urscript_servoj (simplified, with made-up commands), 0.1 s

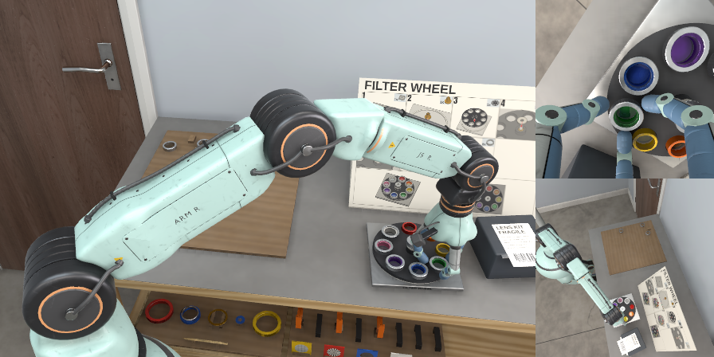R joints 68 57 59 8 62 -77, 232 -610 36, 0 1 -100, 100 10 0, 43, tips 0 -29 146, 26 15 147, -26 15 146. Torso joints 281. Base. Camera -483 -313 829, 78 5 -63, 5 -100 -2
servoj([1.1789, 0.9938, 1.0322, 0.1360, 1.0756, -1.3384])
rq_move(177)
set_thumb([0.000, -0.029, 0.146])
set_index([0.026, 0.015, 0.147])
set_middle([-0.026, 0.015, 0.146])
set_torso([0.281])
set_base([0.000, 0.000, 0.0000])

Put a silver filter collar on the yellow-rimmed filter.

servoj([1.1802, 0.9829, 1.0327, 0.1353, 1.0855, -1.3382])
set_thumb([0.000, -0.030, 0.146])
set_middle([-0.026, 0.014, 0.146])
